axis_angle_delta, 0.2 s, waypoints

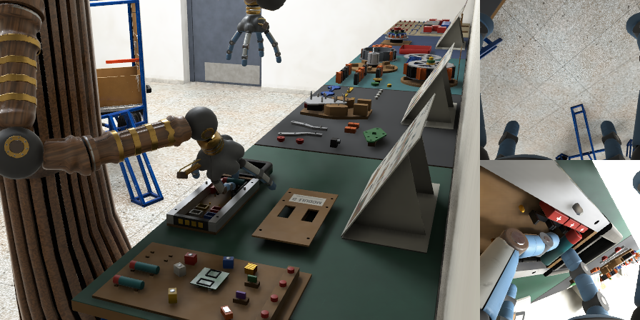R 480 15 27, 3 65 -76, 3 76 65, 11, tips 0 -15 178, 116 0 176, 0 16 178, -116 0 176. L 249 868 216, 0 0 -100, 0 -100 0, 195, tips 0 110 179, 110 0 179, 0 -110 179, -110 0 179. Base. Camera 1000 -1324 619, -33 88 -35, 94 35 -1

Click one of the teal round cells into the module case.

right position: 0.0 0.0 -0.2; rotation: 0.46 0.89 0.00 0.5; gripper: 0.0; thumb: 0.0 0.8 -0.4; index: 0.0 0.0 0.0; middle: 0.0 -1.2 -0.6; ring: 0.0 0.0 0.0
left position: 0.0 0.0 0.0
base: 0.0 0.0 0.0
